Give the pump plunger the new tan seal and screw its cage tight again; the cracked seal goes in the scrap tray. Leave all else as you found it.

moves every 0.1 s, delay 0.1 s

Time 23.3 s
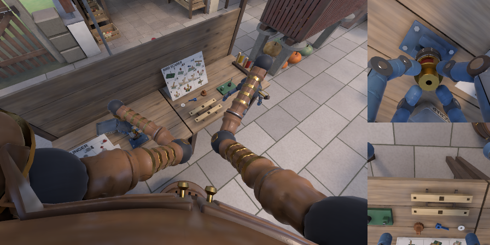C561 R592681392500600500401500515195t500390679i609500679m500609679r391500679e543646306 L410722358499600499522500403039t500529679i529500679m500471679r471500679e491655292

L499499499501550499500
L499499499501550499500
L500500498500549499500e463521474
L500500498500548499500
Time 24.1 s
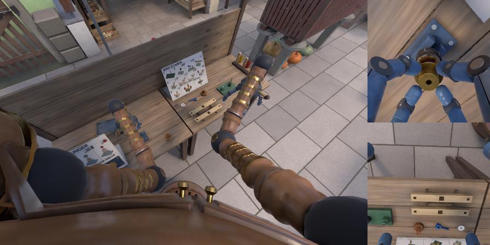C561 R592680392500600500401500515195t500390679i609500679m500609679r391500679e544646307 L410722358499600499411499455039t500529679i529500679m500471679r471500679e464670271

hold
L501500498
hold
hold
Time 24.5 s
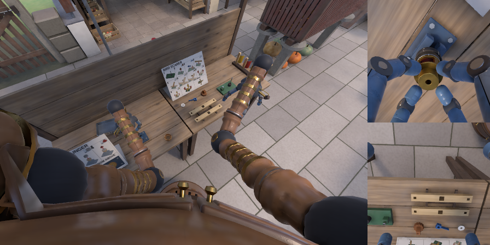C561 R592680392500600500401500515195t500390679i609500679m500609679r391500679e543646307 L410722358500600500410500456039t500529679i529500679m500471679r471500679e464670271

L500498498500499500500t500497500i496500500m500503500r503500500
L500498498500497500500t500495500i494500500m500505500r506500500
L500499498500496500500t500495500i494500500m500505500
L500499498500496500500t500495500i494500500m500506500r506500500
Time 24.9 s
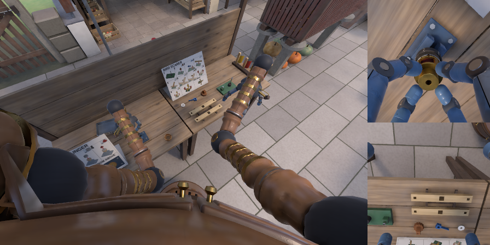C561 R592680392500600500401500515195t500390679i609500679m500609679r391500679e543646307 L410722358500600500412500453032t500526679i525500679m500474679r474500679e465670271

L500499499500494500500t500495500i494500500m500501500r501500500
L501500499500488500500t500499499i497500498m500503498r503500498
L501500498500474500500t500489493i482499489m500518490r518500490e524491517
L501500499500461500500t500480487i469499479m499531480r532501480
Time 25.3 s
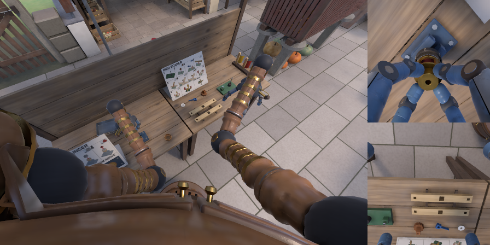C561 R592680392500600500401500515195t500390679i609500679m500609679r391500679e543646307 L410722358500600500420500439028t500523679i523500680m500475679r476500679e471668275

L500499499500453501500t500474483i461500472m500539473r540501472
L500498499500449501500
L500498499500447501500r538499473e537472537
L500498499500447501500m501537475
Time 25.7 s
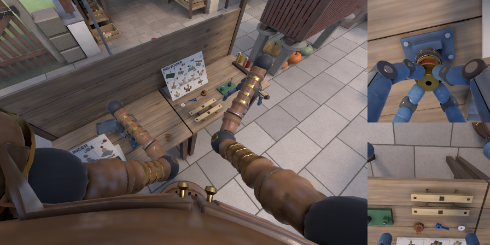C561 R592680392500600500401500515195t500390679i609500679m500609679r391500679e543646306 L410722358500600500482500402024t500521678i521500678m499478678r478501678e487658288

L500498499500448500500
L500498499500448500500
L500498499499448501500
L500498498499448501500e518464538
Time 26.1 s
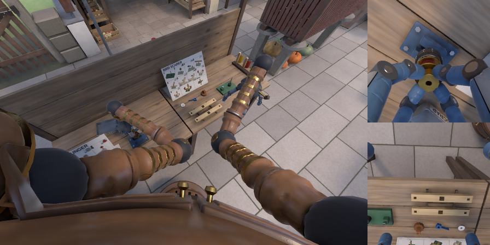C561 R592680392500600500401500515195t500390679i609500679m500609679r391500679e543646306 L410722358500600500559500419024t500521677i521500678m499478678r478501678e498644304

L499498498500448500500
L499498498500448500500
L500498498499448500500
L500498498499447500500
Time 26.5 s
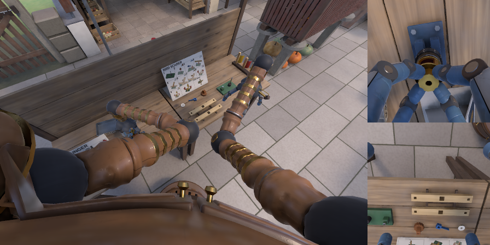C561 R592680392500600500401500515195t500390679i609500679m500609679r391500679e543646306 L409722358501600500599500486024t500521677i521500678m499478678r478501678e503628319

L500498498500447501500
L500498498500448501500
L500498498500448500500
L500498498499448500500r538497474e491463530
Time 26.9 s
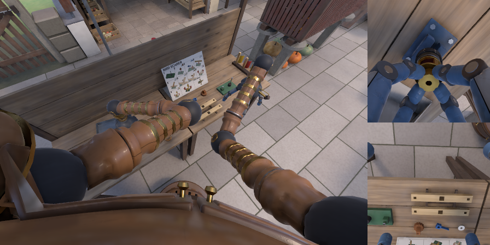C561 R592680392500600500401500515195t500390679i609500679m500609679r391500679e543646306 L409722358500600500578500563024t500521678i521500678m499478678r478501678e503613332

L500498498499448500500
L500498498500448500500
L501498497500448500500
L501498498500448500500
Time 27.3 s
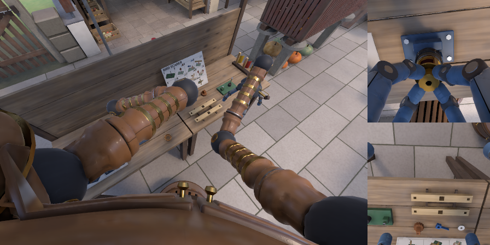C561 R592681391500600500401500515195t500390679i609500679m500609679r391500679e543646306 L409722358500600500508500600024t500521678i521500678m499478678r478501678e497598343

L501498498499448500500
L501498498499450500500
L501498498500459500500i463501473m502536475e490487509
L501498498500470500500e498497502
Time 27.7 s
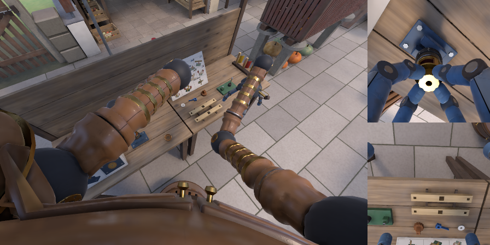C561 R592681391500600500401500515195t500390679i609500679m500609679r391500679e543646306 L410722358500600500436500577024t500521678i521500678m499478678r478501678e491587350

L501498498500484500500
L501498498500495500500
hold
hold
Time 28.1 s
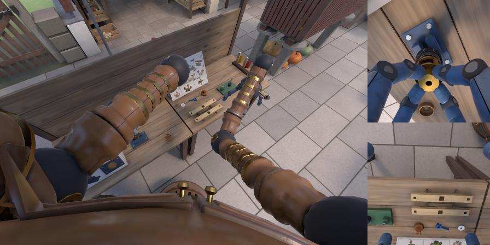C561 R592680391500600500401500515195t500390679i609500679m500609679r391500679e543646306 L410722358500600500421500562024t500521678i521500678m499478678r478501678e491587351

L500499499500500500500
hold
hold
hold
L501498499500502500500t500485492i476501486m502523487r525498486
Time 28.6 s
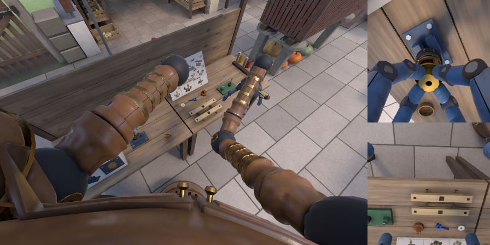C561 R592680392500600500401500515195t500390679i609500679m500609679r391500679e543646306 L409722358500600500421500562024t500521677i521500678m499478678r478501678e491587351

L501498499500504500500t500497499i496500498m500504498r505500498
L501498499500507500500t500501500i501500500m500499500r499500500
L501499499500511500500t500501500i501500500m500499500r499500500
L501499498500526500500t500501499i501500499m501499499r499499499
